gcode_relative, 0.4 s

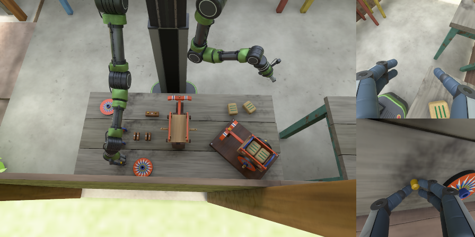R 712 -274 20, 25 24 -94, -25 95 18, 10, tips 0 -15 145, 12 14 147, -12 12 146. L 172 624 234, -36 55 -76, 90 41 -12, 73, tips 0 46 145, 12 -45 146, -12 -44 146. Base. Camera 882 109 1302, -35 -3 -94, -3 100 -2

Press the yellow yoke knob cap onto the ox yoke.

T1 G91 G1 X0.0 Y0.0 Z0.0 A0.0 B0.0 C0.0 S9.0
T1 M100 (thumb) 0.0 -3.4 0.1
T1 M100 (index) 0.0 4.3 0.1
T1 M100 (middle) 0.0 -6.4 0.1
T2 G91 G1 X0.0 Y0.0 Z0.0 A0.0 B0.0 C0.0 S73.8
